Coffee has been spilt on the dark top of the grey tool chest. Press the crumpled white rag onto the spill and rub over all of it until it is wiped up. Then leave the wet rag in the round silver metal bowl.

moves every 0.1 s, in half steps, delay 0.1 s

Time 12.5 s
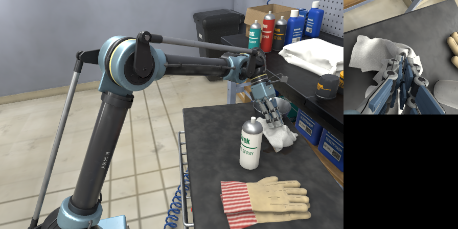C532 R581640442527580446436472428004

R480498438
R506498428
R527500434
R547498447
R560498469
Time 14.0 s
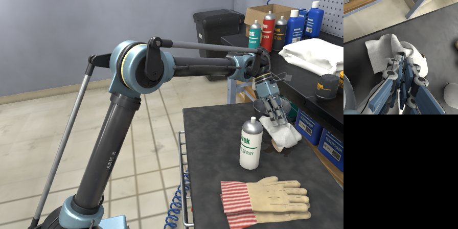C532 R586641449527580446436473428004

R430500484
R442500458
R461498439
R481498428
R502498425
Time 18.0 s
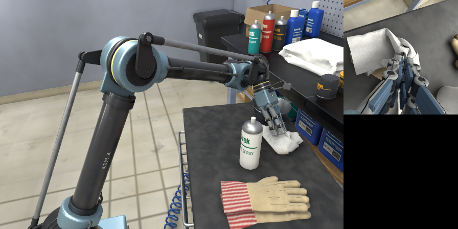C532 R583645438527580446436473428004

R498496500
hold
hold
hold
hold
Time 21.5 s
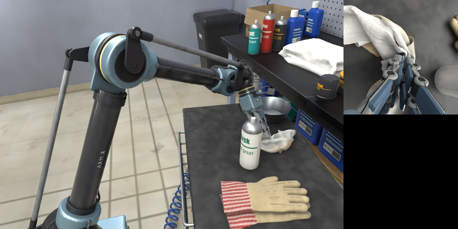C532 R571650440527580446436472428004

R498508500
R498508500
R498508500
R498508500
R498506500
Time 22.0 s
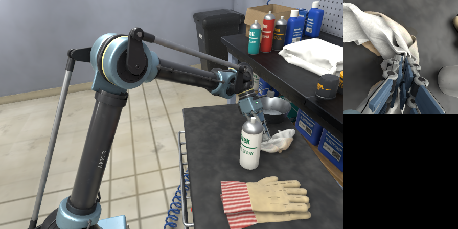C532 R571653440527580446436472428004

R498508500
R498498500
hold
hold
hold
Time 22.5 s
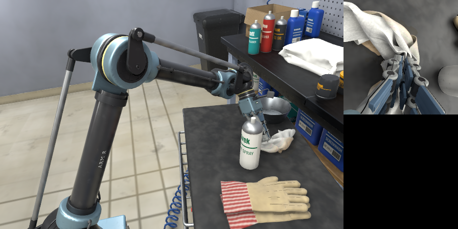C532 R571653440526580446437472428004

hold
hold
R497500495
R490500474
R488502451
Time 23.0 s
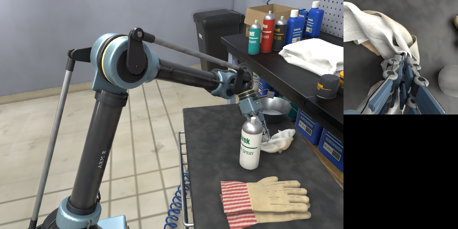C532 R571653439527580446436472428004

R494502436
R510500439
R527502444
R542502454
R554500468
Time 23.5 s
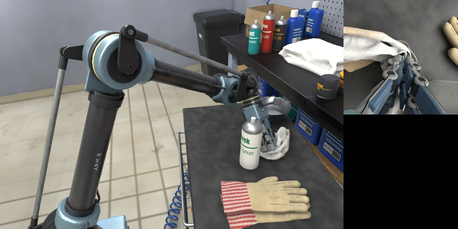C532 R573653426526580446437472428004

R562502482
R565502497
R563502512
R556502527
R548502538
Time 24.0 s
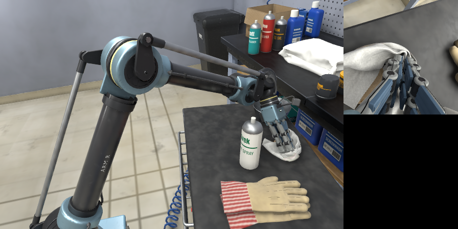C532 R588653424526580446437472428004

R537502549
R525502557
R510502562
R496502564
R478502561
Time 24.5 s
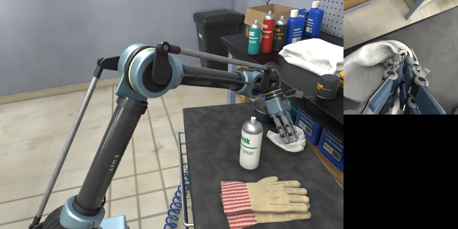C532 R595653437526580446436472428004

R463502555
R450502545
R443502529
R437502514
R435502500
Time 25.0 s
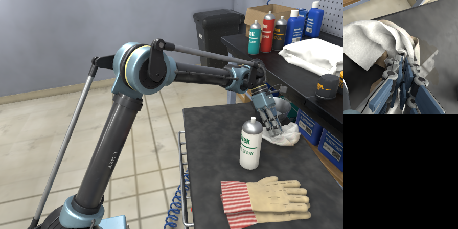C532 R584653448527580446436472428004

R437502486
R442502470
R453502456
R462502445
R478500438
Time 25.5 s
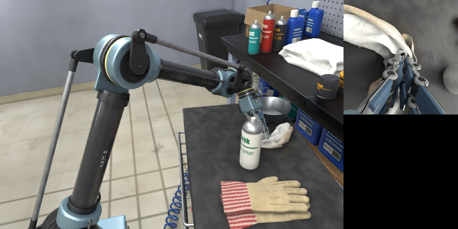C532 R571653442527580446437473428004

R494502436
R512502437
R525502443
R542502452
R552502466
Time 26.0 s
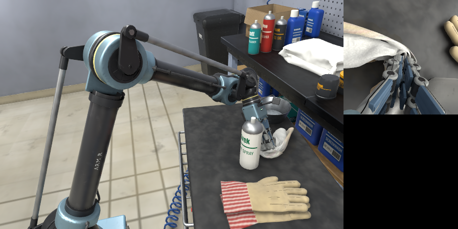C532 R572653427526580446437472428004

R561502484
R562502502
R560502520
R551502535
R535502548
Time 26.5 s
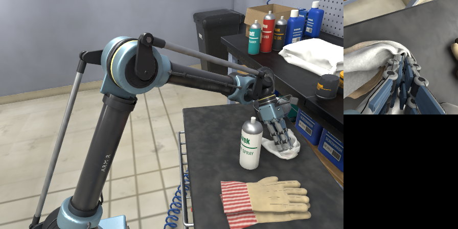C532 R587653427526580446436472428004

R519502558
R496502560
R477502555
R457502542
R448502522
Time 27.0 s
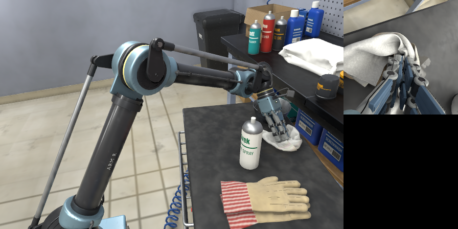C532 R587653440527580446436472428004

R446502497
R453502476
R474502461
R497502457
R519502471
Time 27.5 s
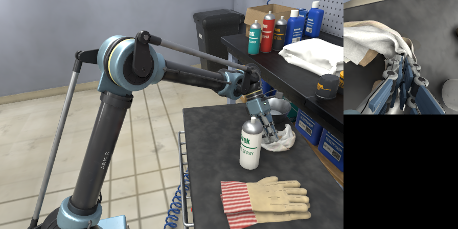C532 R578653437527580446437473428004

R528502488
R522502500
hold
hold
hold
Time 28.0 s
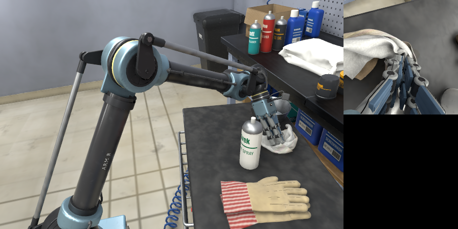C532 R582653434526580446437472428004

hold
R500486500
R500468500
R500434498
R500408498
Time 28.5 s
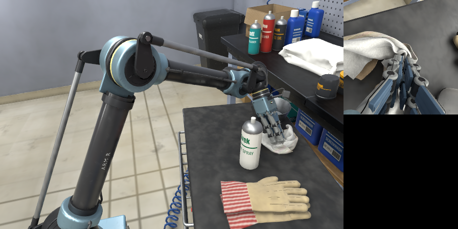C532 R582649434526580446437472428004

R498390500502498498500
R498386502504494499500
R498384502512484498500
R499390504520474499500
R498398510525470496500
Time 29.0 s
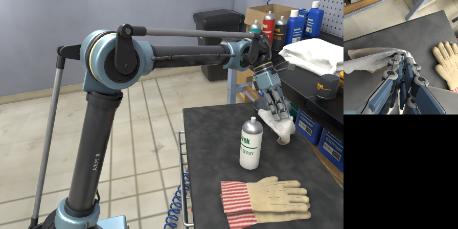C532 R583622435530583453442477422004

R499408520525468494500
R499418532523468494500
R499430544524468492500
R499446559524468490500
R497460568524466488500
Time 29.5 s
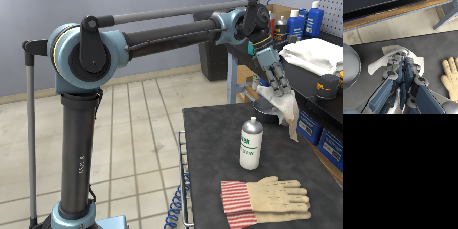C532 R583602442542589480464496407004

R498474577524466488500
R497482581524468488500
R498490589525468486500
R497494593525470484500
R497496591523472483500
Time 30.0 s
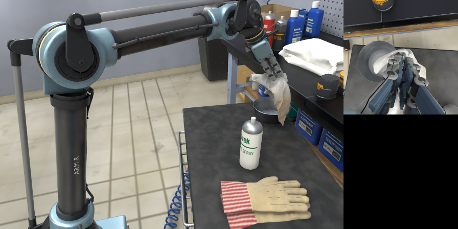C532 R582597462552585511492518402004

R497498583518476487500
R496498564514482490500
R497498544509490493500
R496498522505494497500
hold
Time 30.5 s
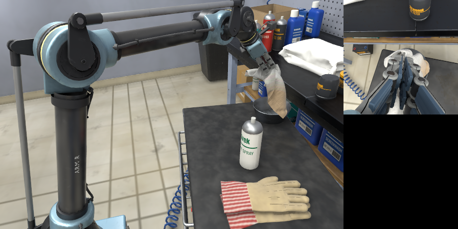C532 R582597478556578529508529405004

hold
hold
R498496500
hold
hold
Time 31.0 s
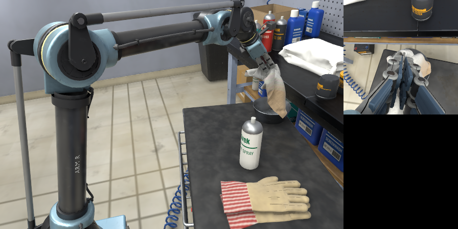C532 R582597479556578529509529405004

hold
hold
hold
hold
hold
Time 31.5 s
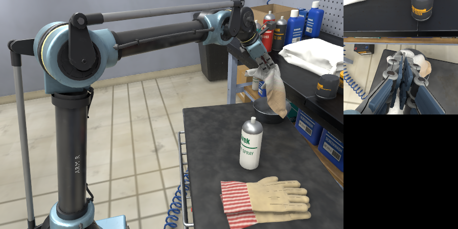C532 R582597479556578529509529405004

hold
hold
hold
hold
hold
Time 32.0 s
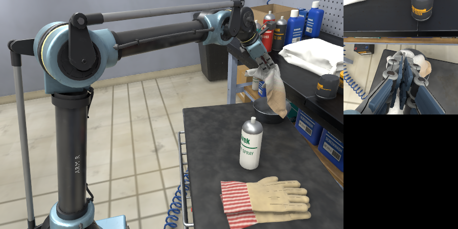C532 R582597479556578529509529405004

hold
hold
hold
hold
hold
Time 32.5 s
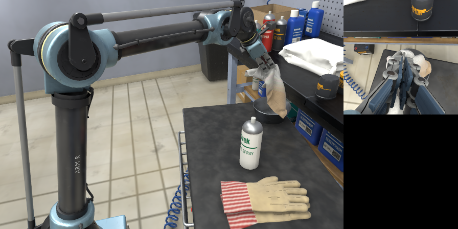C532 R582597479556578529509529405004

hold
R495500507
R489504516500498500500
R483516530500496500500
R478530533500494500500
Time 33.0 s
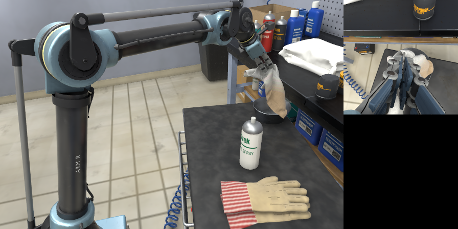C532 R581598481556578530510529405004

R483548519
R490560498
R502570486
R510570486500502500500
R518570491
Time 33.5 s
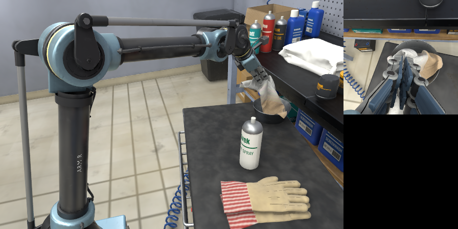C532 R579613483555577531512530405004

R521568497500502500500
R524568504500502500500
R523566506
R525564506498502500500
R525558506
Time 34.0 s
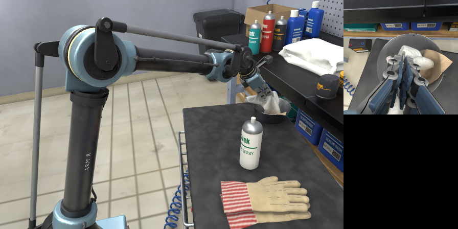C532 R585631483556577530510530405004

R525552508
R523546510
R519540509500502500500
R515532507
R510524504
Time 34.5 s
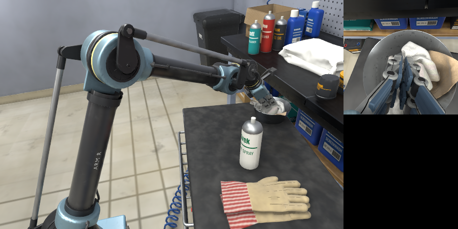C532 R591644485557577529509529405004

R506514503
R502504502
hold
hold
hold
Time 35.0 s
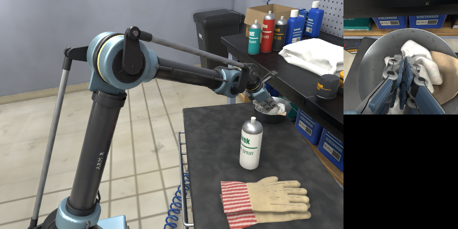C532 R593647486557577528509529405004

R498498500500500500540
R498498500500500500540
R498498500500500500540
R498496500500500500526
hold
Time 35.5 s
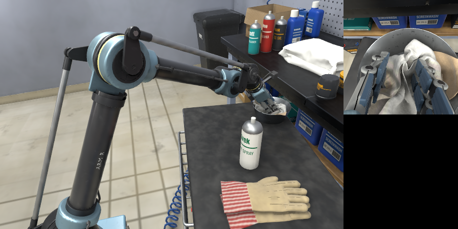C532 R593647485556578528509529405050

hold
hold
R498488500
R496474499
R490450496
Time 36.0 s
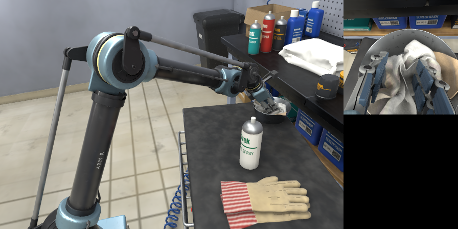C532 R593646485556578528509529405050

R485426493500500500511
R477410490
R470406487500498500521
R462408482
R459414479502498500508
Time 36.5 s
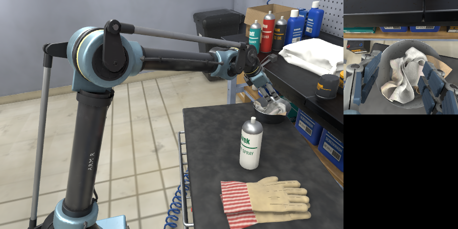C532 R588627483556578529509529405077

R464432484
R474454488
R487476494
R494488497
hold
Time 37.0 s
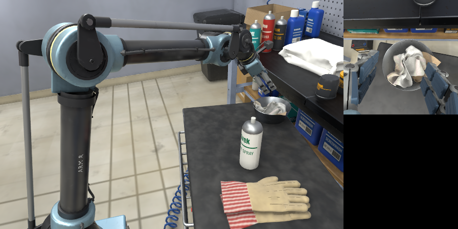C532 R582614480555578530510529405080

hold
hold
hold
hold
hold
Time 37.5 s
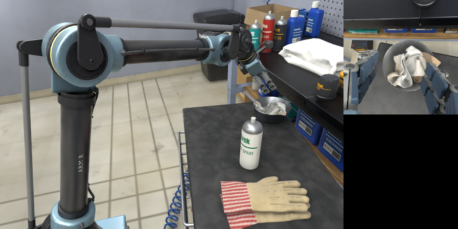C532 R582614480555578530510529405080

hold
hold
hold
hold
hold
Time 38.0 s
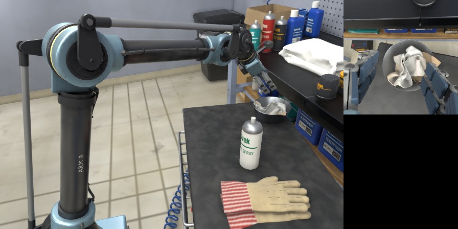C532 R582614480555578530510529405080

hold
hold
hold
hold
hold
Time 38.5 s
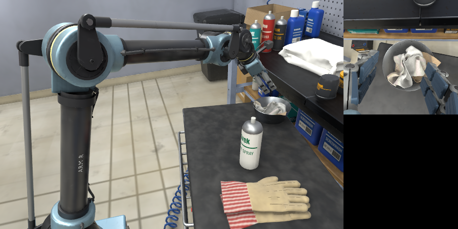C532 R582614480555578530510529405080

done
